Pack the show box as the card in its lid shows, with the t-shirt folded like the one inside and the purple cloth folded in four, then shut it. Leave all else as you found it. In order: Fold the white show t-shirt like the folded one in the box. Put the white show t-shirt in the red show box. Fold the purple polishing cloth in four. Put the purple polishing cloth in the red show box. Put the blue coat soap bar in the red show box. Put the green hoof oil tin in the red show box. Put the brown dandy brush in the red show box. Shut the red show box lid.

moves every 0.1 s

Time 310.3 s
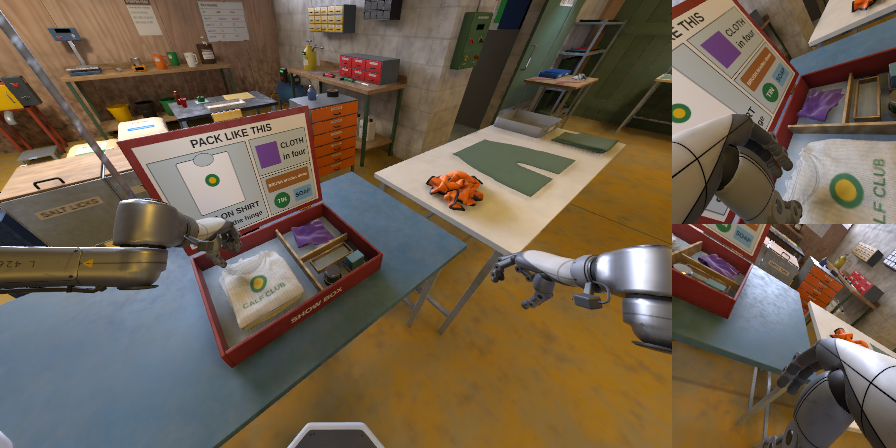C542 R606613323500600500473500596058t512513634i526587635m507588635r489543571e652519232 L431608346500600500482500402036t514475634i525424635m506423636r488423631e353534275 E500542

Lt502489500i501483501m500490502r500497501
Lt507460494i503456493m500465503r499483502
Lt512437480i503437479m499431489r496450495
Lt513436468i502448476m498433479r494434480
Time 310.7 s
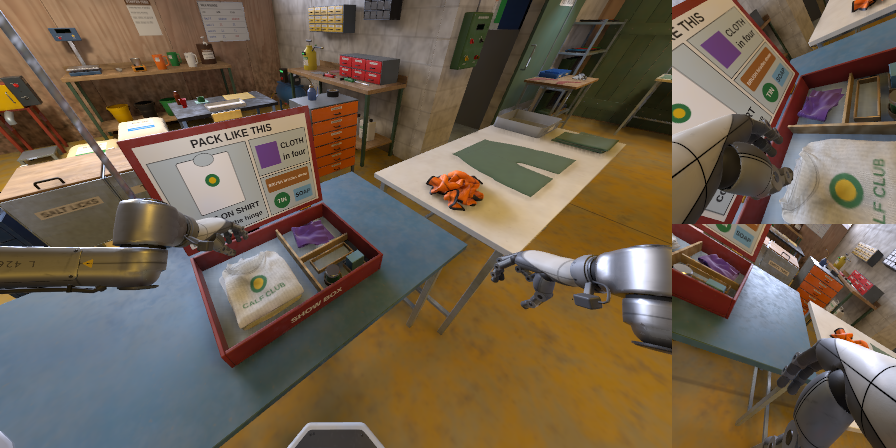C542 R606613323500600500473500596058t512513634i526587635m507588635r489543571e651519232 L431608346500600500482500402041t521438630i528379629m506384638r487400634e353534275 E500542

Lt510456470i501471481m498452474r494449478
Lt505481484i500490491r496472480
Lt501496496m500493493r499491492
Lt500502501i501505505m500518513r500501501
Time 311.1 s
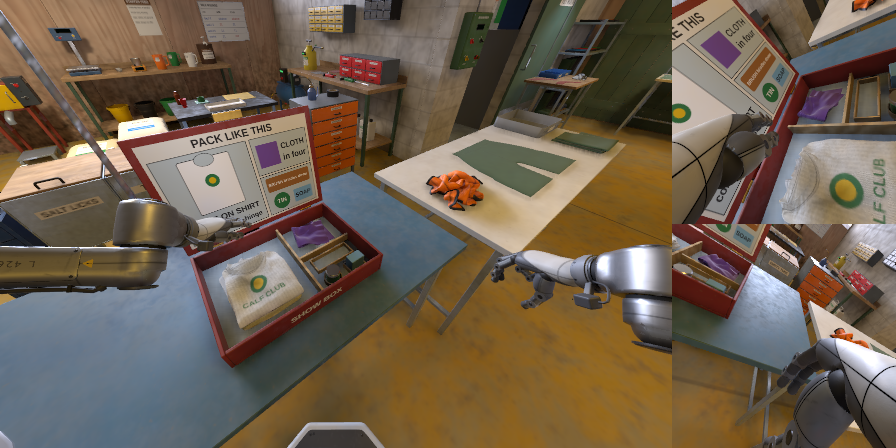C542 R606613323500600500473500596058t512513634i526587635m507588635r489543571e651519232 L431608346500600500482500402037t530397603i528350610m505337613r481346609e353534275 E500542

Lt499506502i502515512m500576522r502546522
Lt497514503i503520515m501613485r506599505
Lt498513498i502522514m501590444r508603454
Lt498511498i501515508m501540438r506561436
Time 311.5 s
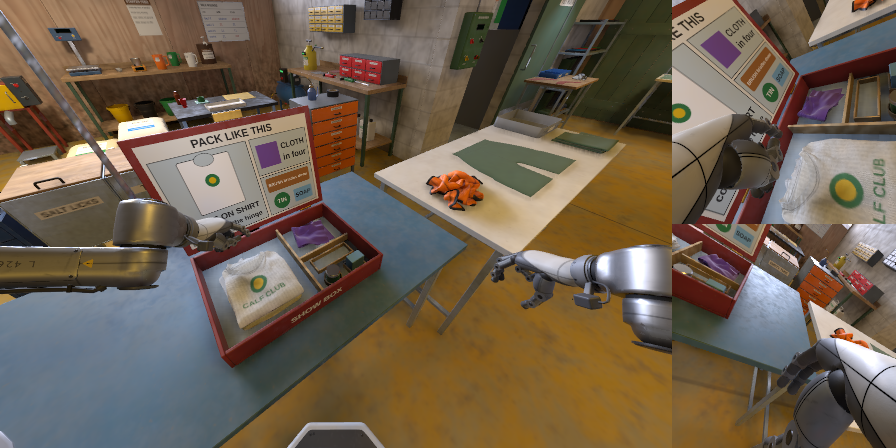C542 R606613323500600500473500596058t512513634i526587635m507588635r489543571e651519232 L431608346500600500482500402000t528408604i531371626m505451603r488447611e353534275 E500542

Lt499505497i500510505
Lt500503498i500505502
Lt500502501m500501496r500499494
L496499497m500500497r500498496
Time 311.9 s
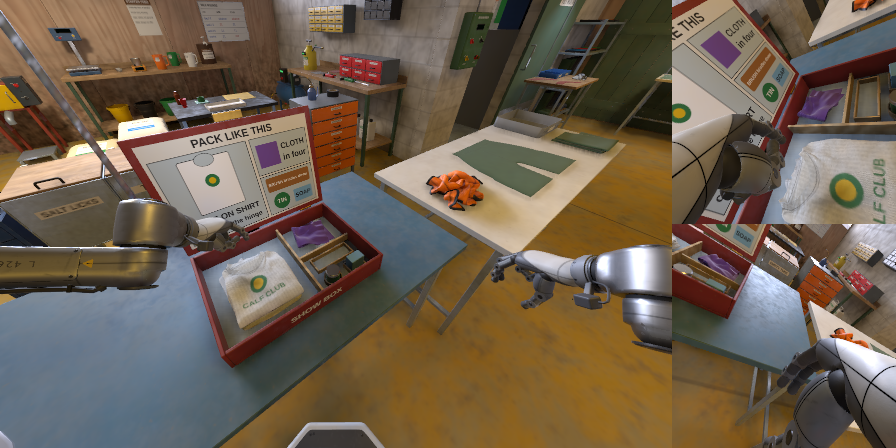C542 R606613323500600500473500596058t512513634i526587635m507588635r489543571e651519232 L431608346500600500482500402000t527414601i531381631m505457571r490460565e353534275 E500542

L487499492501502500500t500501501
L477500486502503499500t500501500
L467501482503504499500
L461502482503505499500
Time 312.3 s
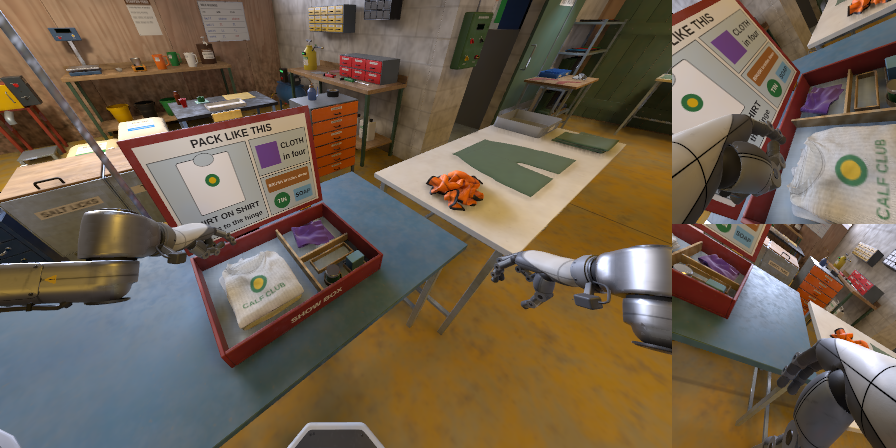C542 R606613323500600500473500596058t512513634i526587635m507588635r489543571e651519232 L422608342500600503478503402000t527414601i531381631m505456570r490459564e350530263 E500542

L459503484503505499500
L459504486503505499500
L461505488503505499500
L462505490503505498500
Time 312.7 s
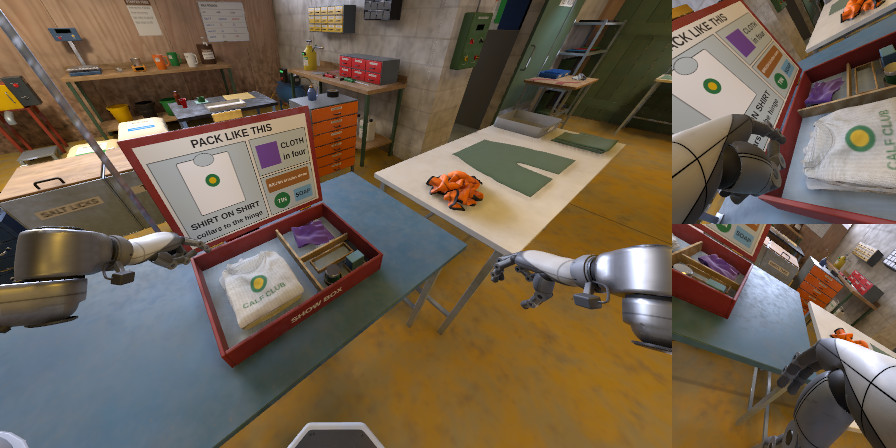C542 R606613323500600500473500596058t512513634i526587635m507588635r489543571e651519232 L404610336502600508470508405000t527415601i531381631m505456570r490459564e349523246 E500542

L462505493504505498500
L467505495503504499500
L477505496502503499500
L485502499
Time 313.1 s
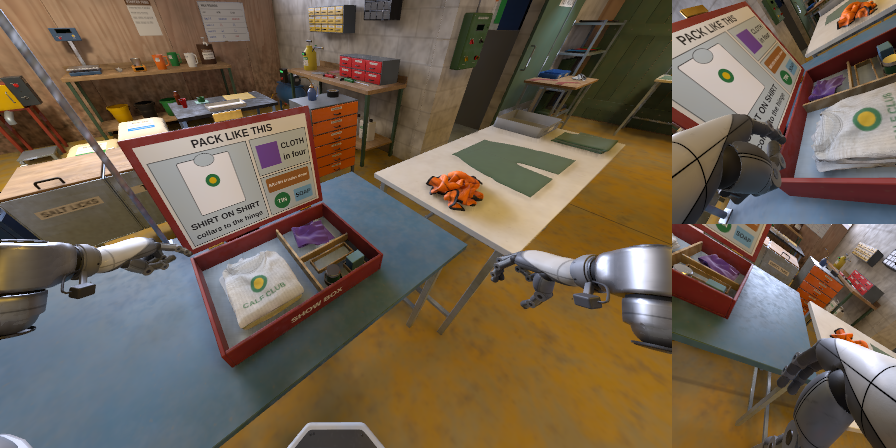C542 R606613323500600500473500596058t512513634i526587635m507588635r489543571e652519233 L392612335505599512465512407000t527415601i531381631m505456570r490459564e350519239 E500542

L489502499501502500500
L490501499501502500500
L489501499502502500500
L489502499
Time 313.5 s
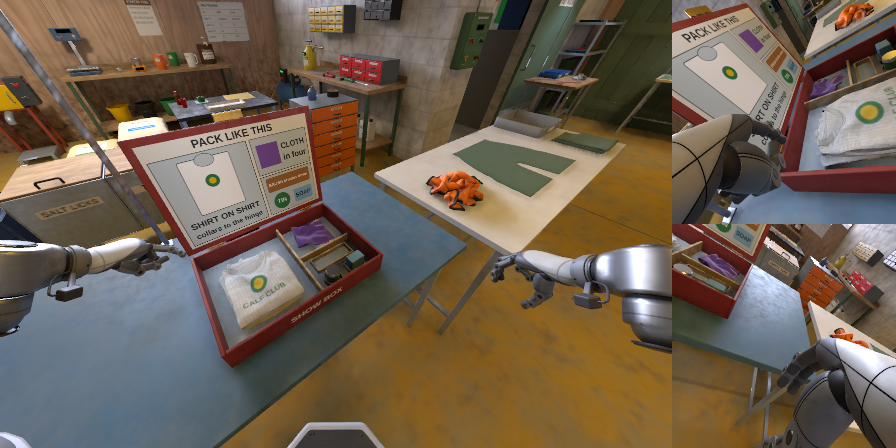C542 R606613323500600500473500596058t512513634i526587635m507588635r489543571e652519232 L387613335505599513462514408000t527415601i531381631m505456570r490459564e350518238 E500542

L489502499501501499500e498505497
L491502499501501499500e498506495
L493501499502502499500e498507496
L494501499501502499500e498505498
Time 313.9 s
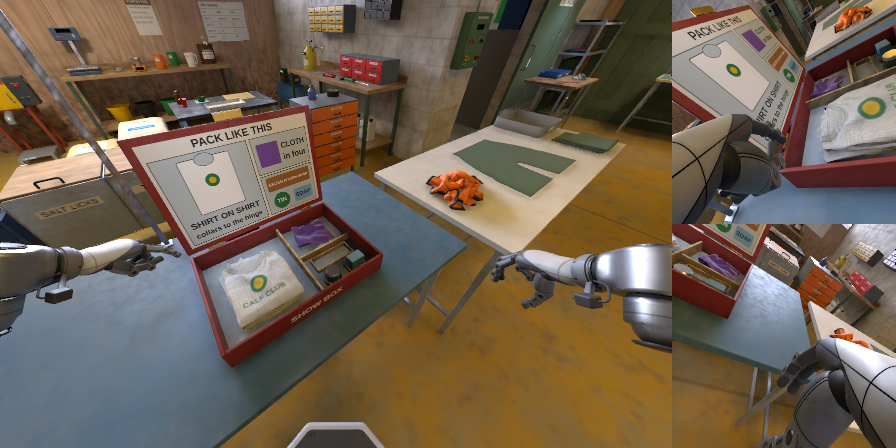C542 R606613323500600500473500596058t512513634i526587635m507588635r489543571e652519232 L384613335506599514461515409000t527415601i531381631m505456570r490459564e349520236 E500542

L494501500501502499500
L493502500501502499500
L493504499501502500500
L493503499501502500500
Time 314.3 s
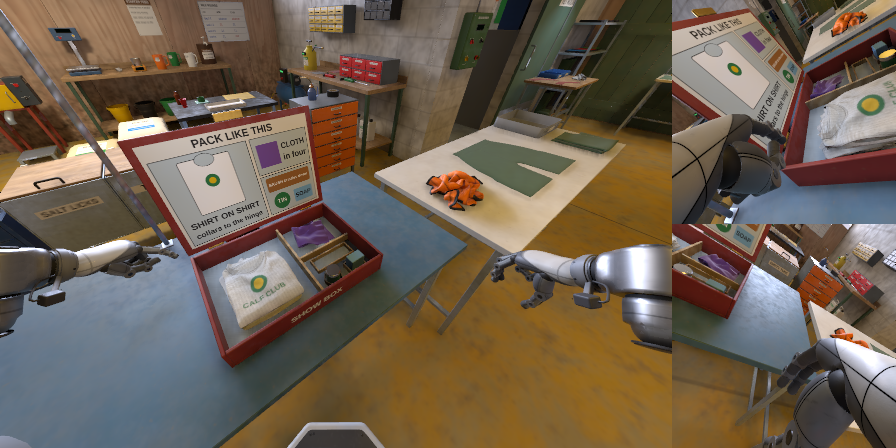C542 R606613323500600500473500596058t512513634i526587635m507588635r489543571e652519232 L381615335508599515459517411000t527415601i531381631m505456570r490459564e349521236 E500542

L493502500
L490502501502502499500
L478506505503504499500
L465510509504507498500
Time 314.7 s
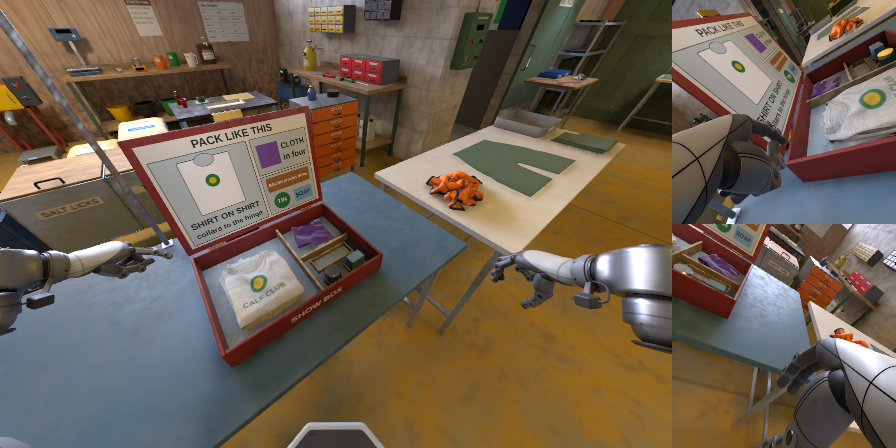C542 R606613323500600500473500596058t512513634i526587635m507588635r489543571e651519233 L374617337510598518454520413000t527415601i531381631m505456570r490459564e349521238 E500542

L460513512504508498500
L461515514505508498500e500504535
L465516517505508498500e500512536
L471517517504508498500e500519536
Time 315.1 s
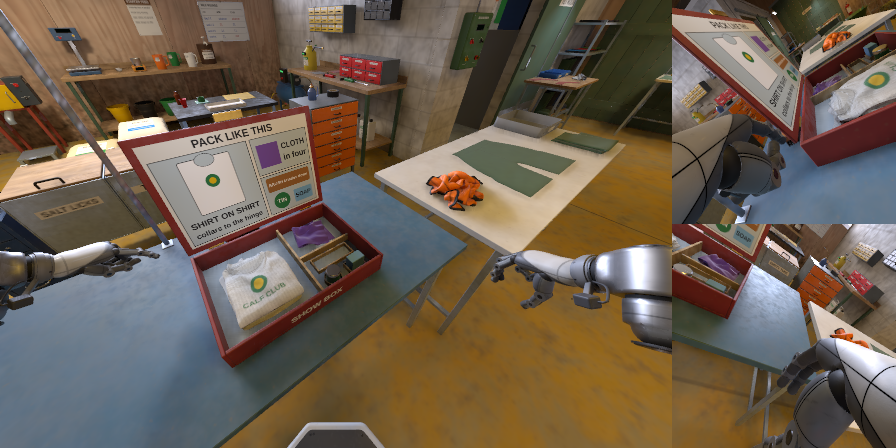C542 R606613323500600500473500596058t512513634i526587635m507588635r489543571e652519232 L360623343516596522446527420000t527415601i531381631m505456570r490459564e349523251 E500542

L478516519504507498500e501522535
L484517519504507498500e502525531
L493519523504506498500e502532530
L501520527504505498500e504533529
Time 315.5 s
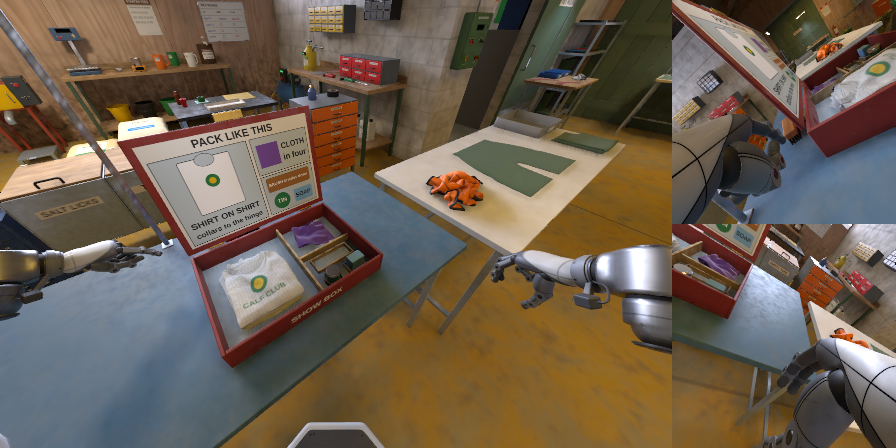C542 R606613323500600500473500596058t512513634i526587635m507588635r489543571e652519232 L354632353522594525439534429000t527415601i531381631m505456570r490459564e350533265 E500542

L509521530503505498500e507533532
L513520531503505498500
L514517527503504498500
L512512520502503499500
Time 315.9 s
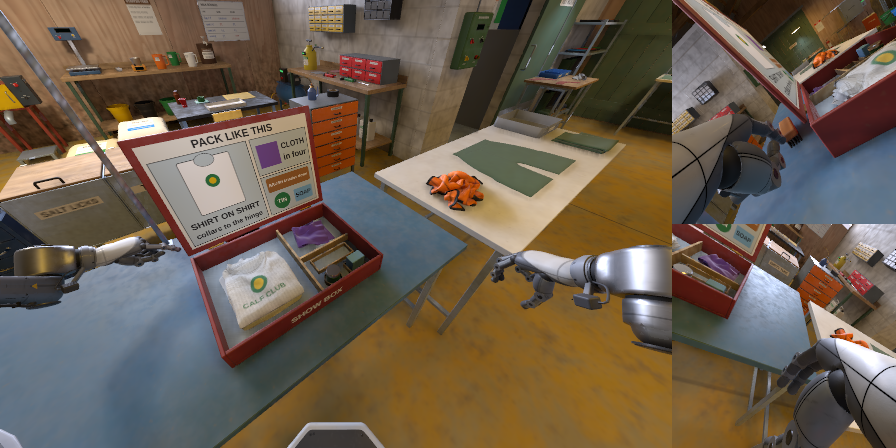C542 R606613323500600500473500596058t512513634i526587635m507588635r489543571e652519232 L359640365528592527435539434000t527415601i531381631m505456570r490459564e354547277 E500542

L508505510
L503501502
hold
hold
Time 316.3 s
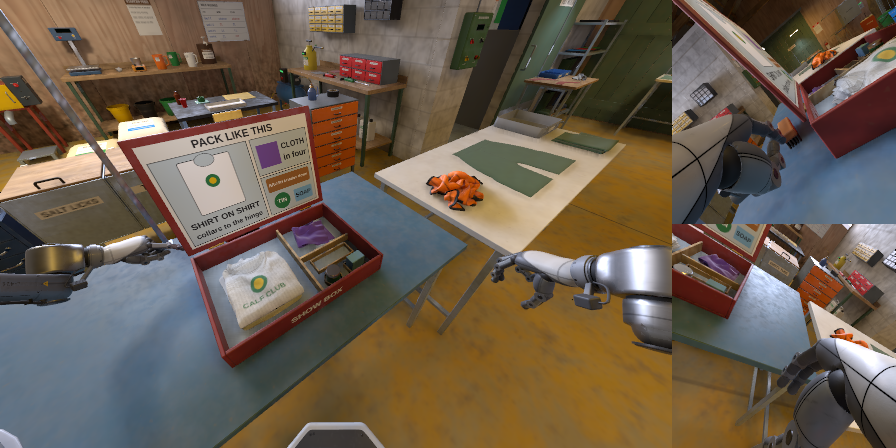C542 R606613323500600500473500596058t512513634i526587635m507588635r489543571e652519232 L360641367528592527435539435000t527415601i531381631m505456570r490459564e355549280 E500542

hold
hold
L500499500
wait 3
L504499503
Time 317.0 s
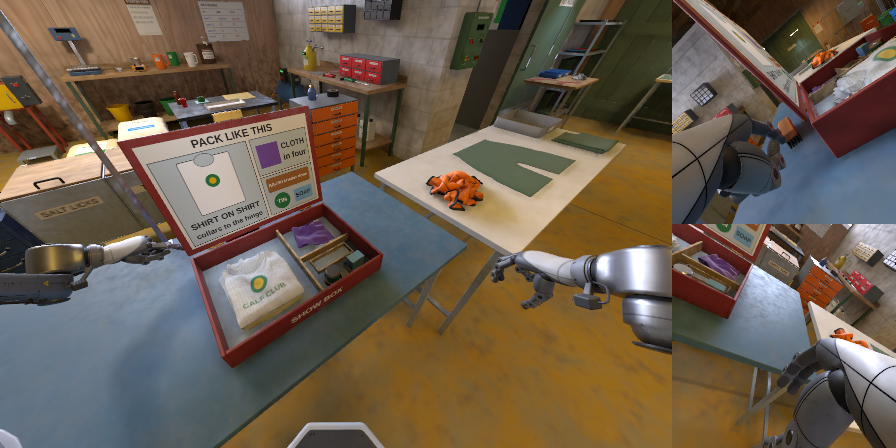C542 R606613323500600500473500596058t512513634i526587635m507588635r489543571e652519232 L360641367528592527435539435000t527415601i531381631m505456570r490459564e355549280 E500542

L508499508
L513499513
L516500516
L517500517
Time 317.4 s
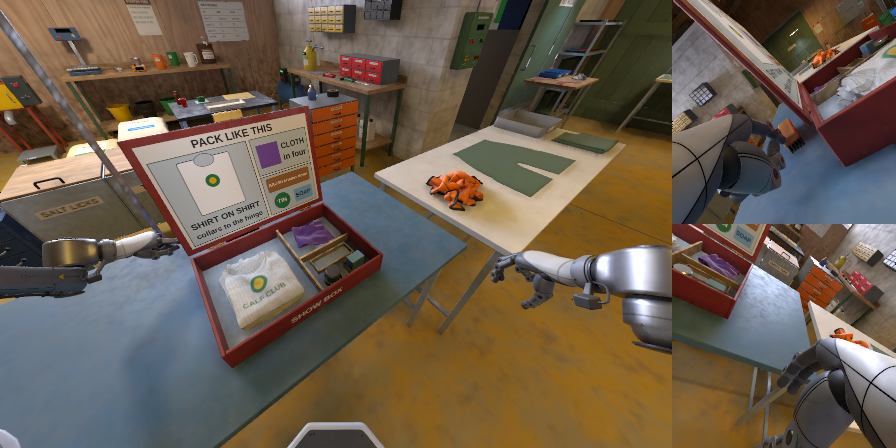C542 R606613323500600500473500596058t512513634i526587635m507588635r489543571e652519232 L365641373528592527435539435000t527415601i531381631m505456570r490459564e357550283 E500542

L516500517
L516501516501500500500
L516502516
L516502516
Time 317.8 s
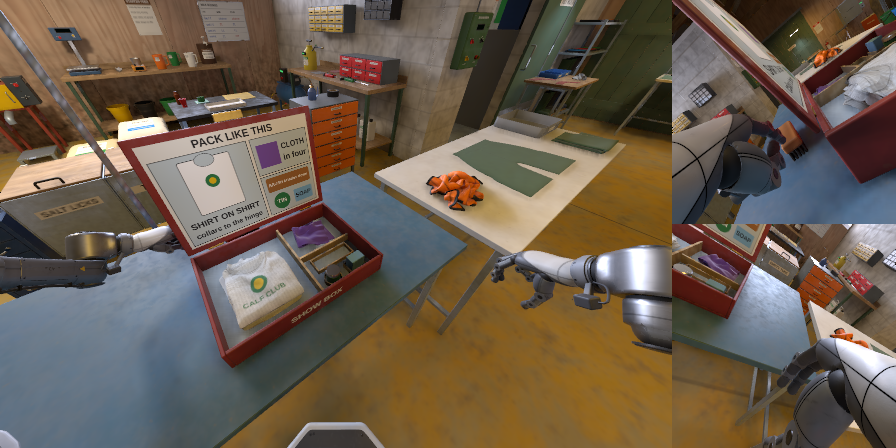C542 R606613323500600500473500596058t512513634i526587635m507588635r489543571e652519232 L372642381528592527435539435000t527415601i531381631m505456570r490459564e359552287 E500542

L515502517e510506515
L516502517e511505516
L516502517
L517502517
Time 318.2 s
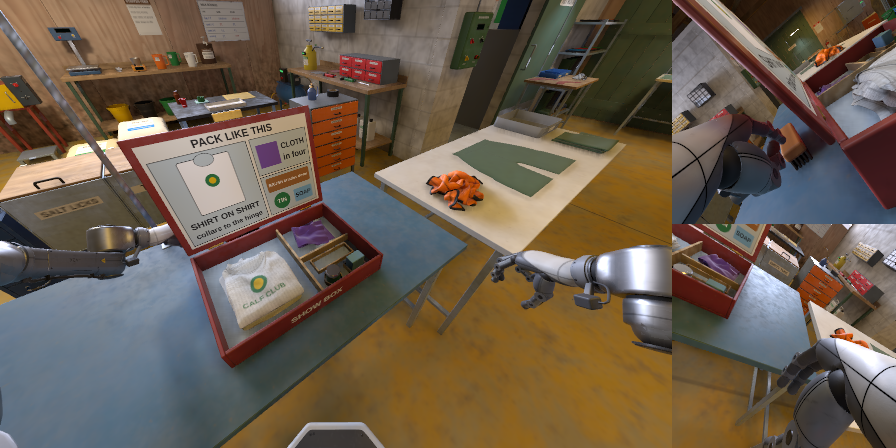C542 R606613323500600500473500596058t512513634i526587635m507588635r489543571e652519232 L378644388528592527435539435000t527415601i531381631m505456570r490459564e363554293 E500542

L517503517
L516504517
L515505517
L513507514
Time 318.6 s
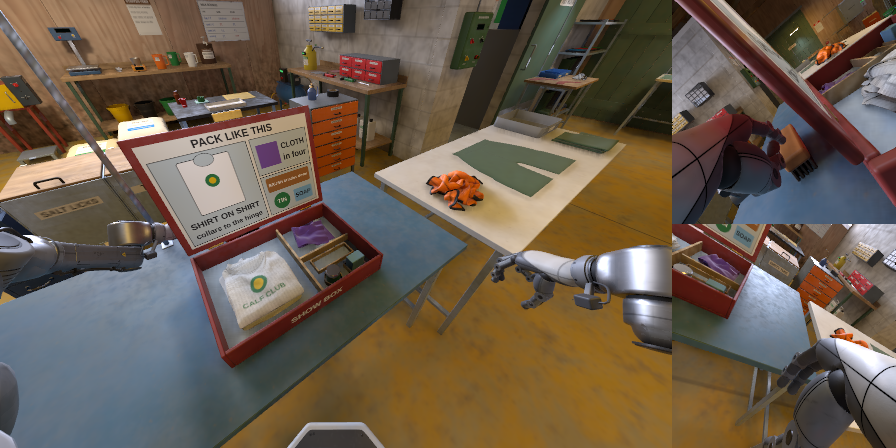C542 R606613323500600500473500596058t512513634i526587635m507588635r489543571e652519232 L385646396528592527435539435000t527415601i531381631m505456570r490459564e368558299 E500542

L511510510
L507512506
L504511503
L502506501
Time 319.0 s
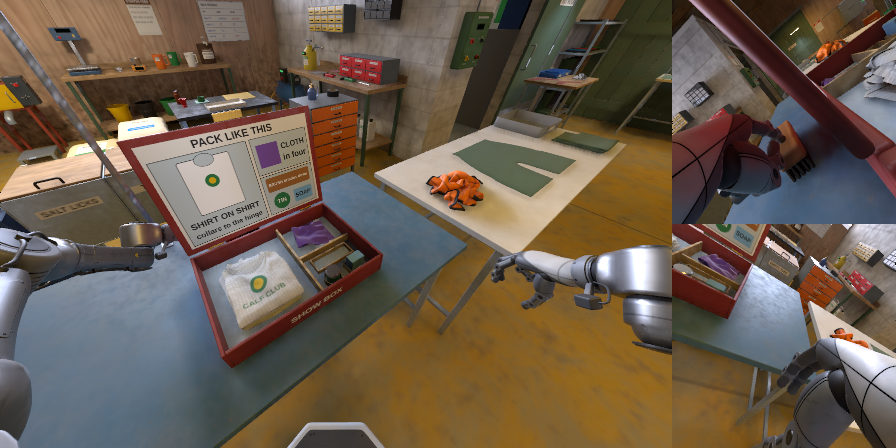C542 R606613323500600500473500596058t512513634i526587635m507588635r489543571e651519232 L387650398528592528435539435000t527415601i532380630m505456570r490459564e372564302 E500542

hold
Li499503501
hold
Li499504502
L497502496
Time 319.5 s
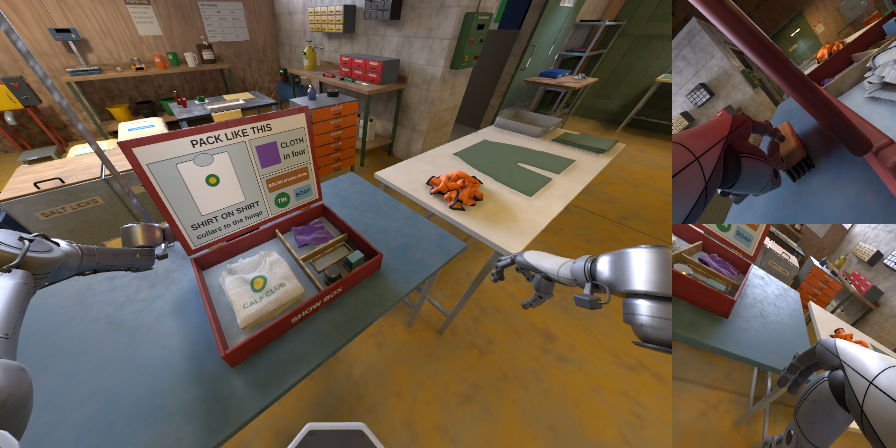C542 R606613323500600500473500596058t512513634i526587635m507588635r489543571e651519232 L387650399528592528435540435000t527415601i531379630m505456570r490459564e372564302 E500542

L494502493
L493501491i499506502
L493501490
L492501490i500507503
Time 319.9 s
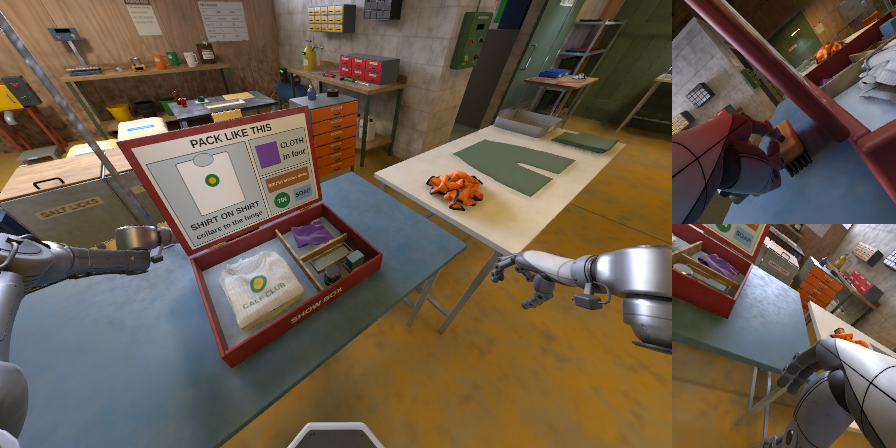C542 R606613323500600500473500596058t512513634i526587635m507588635r489543571e651519232 L385651396528592528435540435000t527415601i531378630m505456570r490459564e370564300 E500542

L492501491i500508503
L495501493
Li500509503
Li500509503
Li500509503
Li500510503
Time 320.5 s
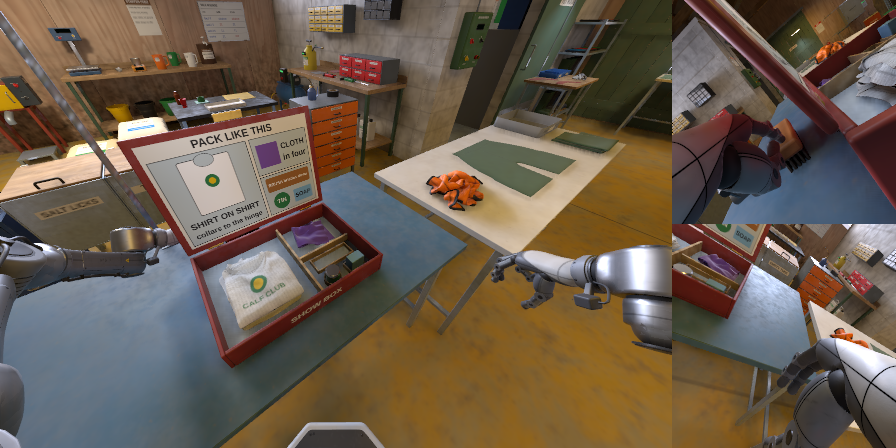C542 R606613323500600500473500596058t512513634i526587635m507588635r489543571e651519232 L383650394528592528435540435000t527415601i531379630m505456570r490459564e369563299 E500542

L500499499
L501496500
L502495501i499509503
L503496503
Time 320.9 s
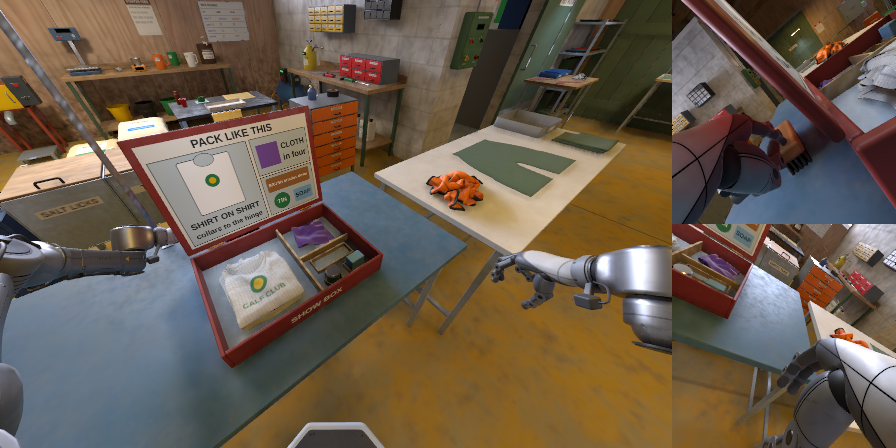C542 R606613323500600500473500596058t512513634i526587635m507588635r489543571e651519232 L384649395528592528435540435000t527415601i531385632m505456570r490459564e369562299 E500542

L505497505
L507499507i499502501
L508500508i499502501
L508500508i500501501
